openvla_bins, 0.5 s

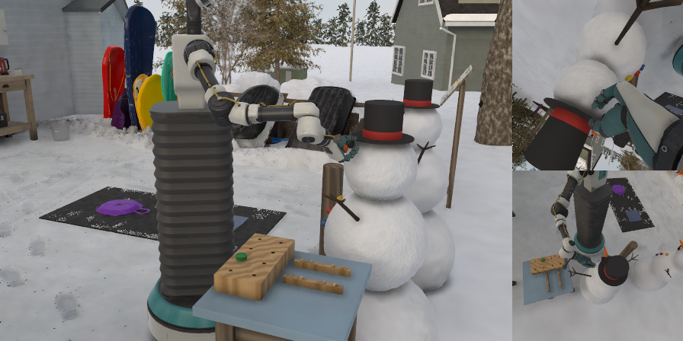R 344 -94 1675, 78 -32 54, 12 92 37, 24, tips 15 30 124, 24 64 125, 6 74 126, -10 40 66, -21 39 59. Base. Camera 1451, 0 -96 -28

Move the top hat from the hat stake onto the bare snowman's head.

94 121 63 128 128 128 185 128 115 128 128 141 128 128 138 128 128 128 128 128 128 128 128 128 128
